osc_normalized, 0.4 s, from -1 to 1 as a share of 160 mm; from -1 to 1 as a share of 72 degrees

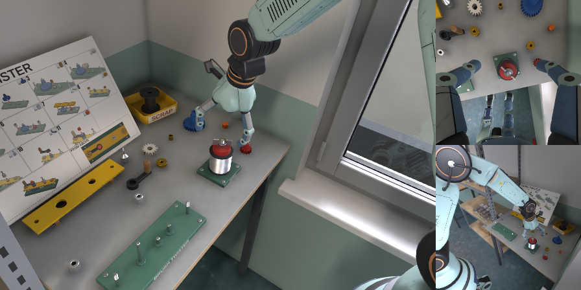R 494 -33 163, 24 -2 -97, -41 -91 -8, 104, tips 0 -60 147, 52 30 146, -51 30 146. Base. Camera 24 407 660, 56 -51 -66, -62 -78 7

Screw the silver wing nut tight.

[-0.017, 0.002, 0.200, -0.020, -0.226, 0.008, -0.47, 0.000, 0.000, 0.000, 0.000, 0.000, 0.000, 0.000, 0.000, 0.000, 0.000, 0.000, 0.000]
